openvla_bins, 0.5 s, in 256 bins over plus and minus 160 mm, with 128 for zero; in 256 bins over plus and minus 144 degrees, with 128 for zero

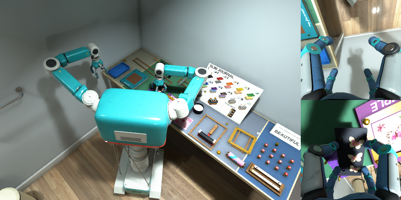R 68 -86 1487, 1 62 78, -37 73 -58, 69, tips 0 -40 123, 43 0 124, 0 42 124, -43 0 123. L -396 -217 1453, 0 64 77, -13 77 -63, 93, tips 0 53 123, 53 0 124, 0 -53 123, -54 0 123. Base. Camera 1194, -1 -63 -77

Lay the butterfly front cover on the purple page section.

94 141 120 128 117 114 109 128 128 128 128 128 128 128 128 128 128 128 128 128 128 128 128 128 128 188 128 128 128 128 128 128 128 128 128 128 128 128 128 128 128
